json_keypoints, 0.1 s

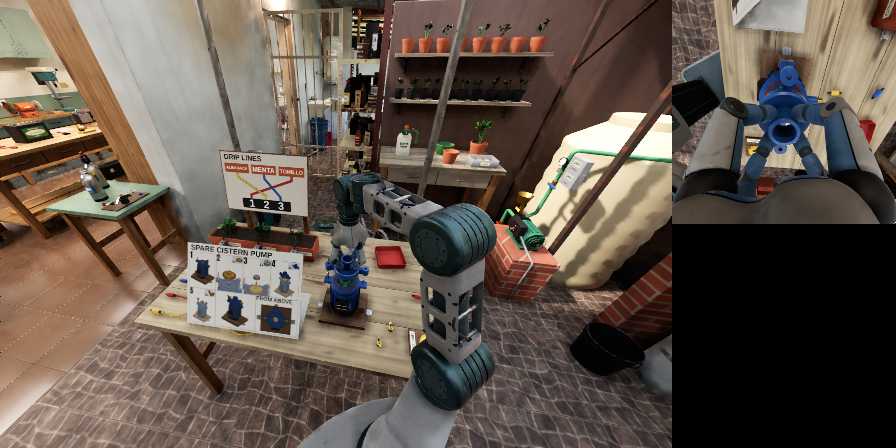R 508 -75 259, 0 0 -100, 37 -93 0, 35, tips 0 -26 156, 27 0 156, 0 27 157, -27 0 157. Base. Camera 23 134 782, 77 -27 -58, -33 -94 0
{"arm": {"points": [507.4, -75.1, 378.6, 497.9, -49.6, 258.6, 517.9, -100.4, 258.6], "thumb": [0.0, -26.1, 156.4], "index": [26.9, 0.0, 156.4], "middle": [0.0, 27.5, 157.1], "ring": [-26.8, 0.0, 156.8]}, "base": [0.0, 0.0, 0.000]}

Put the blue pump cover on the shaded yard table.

{"arm": {"points": [511.7, -99.0, 392.9, 504.7, -80.6, 272.8, 519.3, -117.4, 272.9], "thumb": [0.0, -7.5, 147.4], "index": [-1.7, 0.0, 141.2], "middle": [0.0, -2.1, 141.6], "ring": [1.9, 0.0, 141.6]}, "base": [0.1, 0.0, 0.000]}
